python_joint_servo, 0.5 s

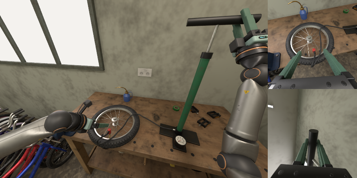R joints 62 6 6 92 -147 20 58, 613 -274 684, 68 7 73, 73 -8 -68, 28. L joints 22 74 -19 140 -126 75 46, 426 275 209, 65 -10 -75, -15 -99 0, 80. Torso joints 444. Camera 129 19 612, 86 18 -48, 21 -98 0
right.servo_j([1.082, 0.098, 0.096, 1.609, -2.566, 0.355, 1.013])
right.gripper.move(0.028)
left.servo_j([0.379, 1.286, -0.326, 2.437, -2.200, 1.302, 0.804])
left.gripper.move(0.080)
torso.move(0.444)

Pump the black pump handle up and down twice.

right.servo_j([1.475, 0.066, 0.121, 1.319, -2.655, 0.454, 1.026])
right.gripper.move(0.000)
left.servo_j([0.384, 1.285, -0.325, 2.437, -2.196, 1.306, 0.804])
torso.move(0.443)
